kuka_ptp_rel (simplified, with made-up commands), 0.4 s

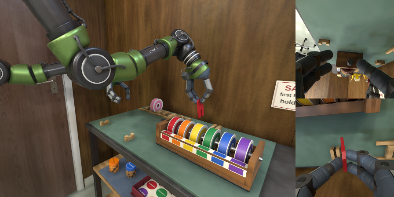R joints 24 23 88 -43 -93 -101, 570 -525 1015, 16 -14 -98, 31 95 -8, 1, tips 0 -10 144, 12 8 146, -12 8 146. L joints -30 16 86 31 -52 -159, 517 -193 994, -22 -67 -71, 95 -31 0, 37, tips 0 27 145, 12 -27 147, -12 -27 147. Torso joints 727. Base. Camera -22 -604 1155, 86 45 -24, 46 -89 1

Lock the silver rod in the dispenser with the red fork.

R: PTP_REL {A1 -7.00, A2 -11.17, A3 18.22, A4 -6.90, A5 -5.69, A6 -0.38}
R: GRIP(0.4)
L: PTP_REL {A1 -0.01, A2 0.04, A3 -0.08, A4 0.00, A5 0.02, A6 -0.01}
L: GRIP(37.5)
